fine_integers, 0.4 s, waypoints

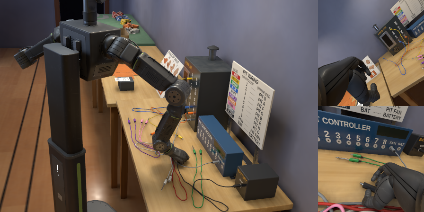R 317 -394 -1, 41 28 -87, 57 -82 0, 14, tips 14 21 90, 14 58 92, 5 37 62, -8 34 55, -18 33 50. L 300 400 345, 31 -14 -94, -85 40 -34, 13, tips 14 -21 90, 14 -57 92, 5 -36 62, -8 -34 55, -18 -33 50. Base. Camera -830 -1379 994, 64 65 -42, 73 -68 5
31704,-39383,-69,-27643,-8605,-7371,1369,1429,2099,9029,1408,5797,9167,516,3660,6231,-804,3400,5539,-1820,3278,4978,30012,39976,34489,-15733,24670,-4278,1292,1411,-2132,9026,1413,-5737,9181,521,-3631,6238,-815,-3399,5541,-1769,-3275,4982,0,0,0

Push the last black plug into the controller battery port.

31641,-39305,398,-27640,-8610,-7381,597,1411,2785,8901,1508,5197,8967,516,3660,6130,-804,3400,5439,-1789,3283,4913,29991,39962,34499,-15731,24667,-4282,1260,1417,-2159,9029,1380,-5733,9171,520,-3615,6201,-818,-3406,5543,-1749,-3268,4984,-16,-16,-1
